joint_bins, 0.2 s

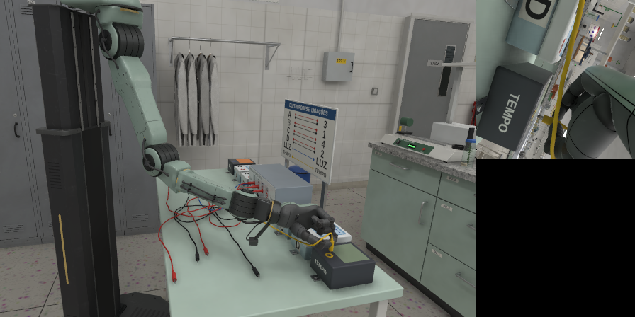R joints 24 20 65 74 -30 -157, 793 -221 103, 81 -52 -28, 54 84 3, 0, tips 22 43 129, 25 66 132, 8 55 75, -13 52 67. Torso joints 705. Base. Camera 680 -1023 528, -18 95 -25, 98 20 3

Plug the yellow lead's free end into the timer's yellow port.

128 128 124 134 129 122 0 128 127 128 128 129 128 128 128 128 128 128 128 128 128 128 128
